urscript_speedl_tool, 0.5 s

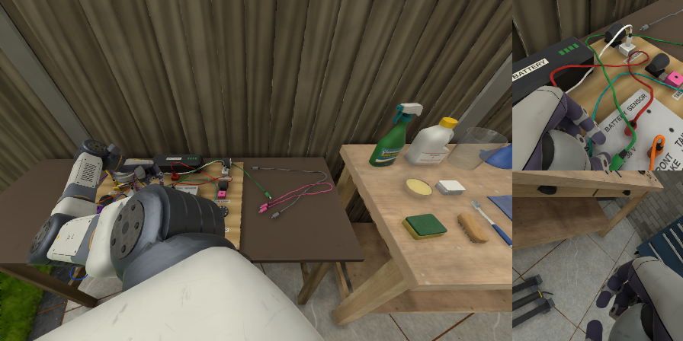R 538 355 -304, 0 100 0, 85 0 52, 6, tips 18 32 106, 18 62 108, 7 44 74, -10 40 66, -22 39 59. L -372 555 505, 48 80 -37, -42 -16 -89, 1, tips 13 -35 123, 16 -59 125, 7 -43 72, -10 -40 65, -21 -39 58. Base. Head 58 43. Camera 1447, 0 69 73, 100 0 0

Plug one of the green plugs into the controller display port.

speedl(in_tool([0.000, 0.000, 0.000, 0.00, 0.00, 0.00]), a=5) # right
rq_move(237) # right
set_thumb([0.000, 0.000, 0.000]) # right
set_index([0.000, 0.000, 0.000]) # right
set_middle([0.000, 0.000, 0.000]) # right
set_ring([0.000, 0.000, 0.000]) # right
set_little([0.000, 0.000, 0.000]) # right
speedl(in_tool([0.016, 0.005, -0.003, 0.09, -0.64, -0.34]), a=5) # left
rq_move(232) # left
set_thumb([0.000, 0.000, 0.000]) # left
set_index([0.000, 0.000, 0.000]) # left
set_middle([0.000, 0.001, 0.002]) # left
set_ring([0.000, 0.000, 0.000]) # left
set_little([0.000, 0.000, 0.002]) # left
set_base([0.000, 0.000, 0.000])
set_head([0.00, 0.00])
